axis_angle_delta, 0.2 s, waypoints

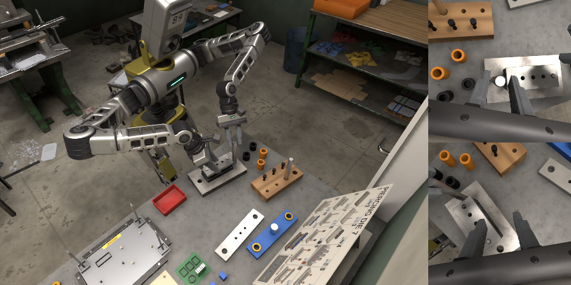R 438 -170 151, 35 35 -87, 71 -70 0, 42. L 430 -36 150, 41 -29 -87, -58 -81 0, 29. Base. Camera 835 -658 935, -44 53 -73, 79 61 -3

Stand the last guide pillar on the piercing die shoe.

right position: 3.6 3.2 0.6; rotation: 0.58 -0.78 -0.24 0.3
left position: 0.3 0.7 4.1; rotation: -0.04 -0.01 -1.00 7.9
base: 0.0 0.0 0.0
